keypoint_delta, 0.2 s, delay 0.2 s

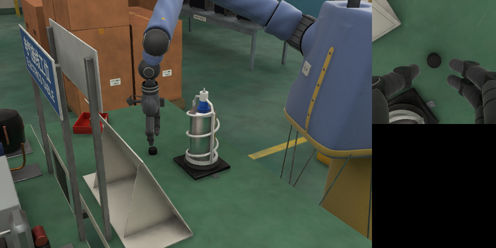R -120 638 1203, 0 100 4, 2 -4 100, 46, tips 0 -35 176, 15 33 178, -15 34 178. Camera 720, 1 44 90, 100 -1 0

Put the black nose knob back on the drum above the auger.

R502505499498500495498499504t500500500i500500500m500500500
